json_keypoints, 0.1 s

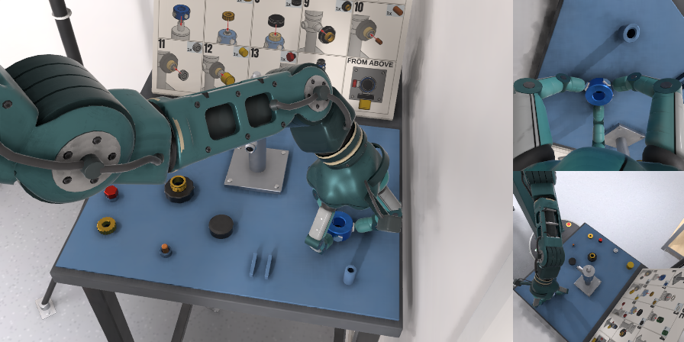R 473 -360 4, 0 0 -100, -14 99 0, 46, tips 0 -31 137, 27 16 138, -27 16 137. Base. Camera 14 -358 613, 65 16 -74, 23 -97 -1
{"arm": {"points": [472.6, -360.4, 124.0, 477.5, -392.5, 3.8, 468.5, -327.4, 4.1], "thumb": [0.0, -31.0, 137.3], "index": [27.3, 15.7, 137.6], "middle": [-26.9, 15.5, 137.1]}, "base": [0.0, 0.0, 0.000]}

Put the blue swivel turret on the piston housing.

{"arm": {"points": [472.6, -360.4, 123.9, 477.1, -389.8, 3.8, 468.9, -330.1, 4.1], "thumb": [0.0, -29.4, 136.7], "index": [25.2, 14.6, 136.8], "middle": [-22.9, 13.0, 136.6]}, "base": [-0.1, 0.0, 0.000]}
